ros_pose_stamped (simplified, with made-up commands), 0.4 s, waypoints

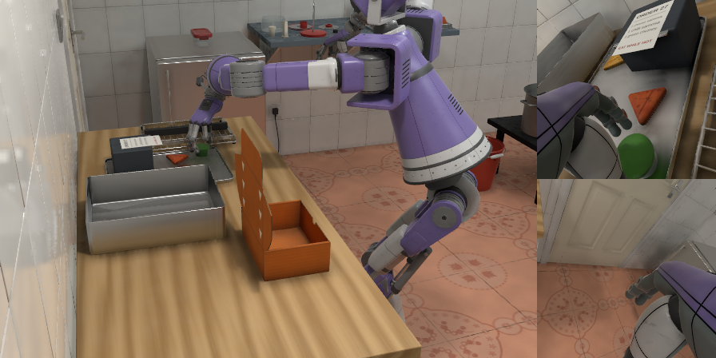R 384 -393 152, 0 0 -100, 100 0 0, 96, tips 15 -12 123, 24 105 124, 6 106 125, -10 40 66. L 563 231 40, 0 0 -100, -2 -100 0, 67, tips 15 -6 125, 24 -88 126, 6 -88 125, -10 -40 66. Base. Camera -406 1716 752, 40 -81 -43, -89 -45 0
right_pose: {position: {x: 0.3840, y: -0.3935, z: 0.1520}, orientation: {x: 0.707, y: 0.707, z: 0.000, w: 0.000}}
right_gripper: {position: 0.0960}
right_thumb: {thumb_x: 0.0150, thumb_y: -0.0123, thumb_z: 0.1230}
right_index: {index_x: 0.0237, index_y: 0.1054, index_z: 0.1243}
right_middle: {middle_x: 0.0061, middle_y: 0.1063, middle_z: 0.1253}
right_ring: {ring_x: -0.0100, ring_y: 0.0402, ring_z: 0.0660}
left_pose: {position: {x: 0.5625, y: 0.2306, z: 0.0395}, orientation: {x: -1.000, y: 0.010, z: 0.001, w: 0.001}}
left_gripper: {position: 0.0674}
left_thumb: {thumb_x: 0.0151, thumb_y: -0.0056, thumb_z: 0.1246}
left_index: {index_x: 0.0239, index_y: -0.0879, index_z: 0.1256}
left_middle: {middle_x: 0.0060, middle_y: -0.0880, middle_z: 0.1253}
left_ring: {ring_x: -0.0097, ring_y: -0.0399, ring_z: 0.0659}
base: {forward: 0.0000, left: 0.0000, turn_left: 0.000}

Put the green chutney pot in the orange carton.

right_pose: {position: {x: 0.3840, y: -0.3936, z: 0.1520}, orientation: {x: 0.707, y: 0.707, z: 0.000, w: 0.000}}
right_thumb: {thumb_x: 0.0149, thumb_y: -0.0120, thumb_z: 0.1231}
right_index: {index_x: 0.0231, index_y: 0.1056, index_z: 0.1243}
right_middle: {middle_x: 0.0059, middle_y: 0.1063, middle_z: 0.1253}
right_ring: {ring_x: -0.0102, ring_y: 0.0400, ring_z: 0.0665}
left_pose: {position: {x: 0.5628, y: 0.2303, z: 0.0253}, orientation: {x: -1.000, y: 0.010, z: 0.001, w: 0.000}}
left_gripper: {position: 0.0571}
left_thumb: {thumb_x: 0.0151, thumb_y: -0.0126, thumb_z: 0.1246}
left_index: {index_x: 0.0238, index_y: -0.0809, index_z: 0.1256}
left_middle: {middle_x: 0.0060, middle_y: -0.0800, middle_z: 0.1253}
left_ring: {ring_x: -0.0097, ring_y: -0.0399, ring_z: 0.0658}
base: {forward: -0.0001, left: 0.0000, turn_left: 0.000}
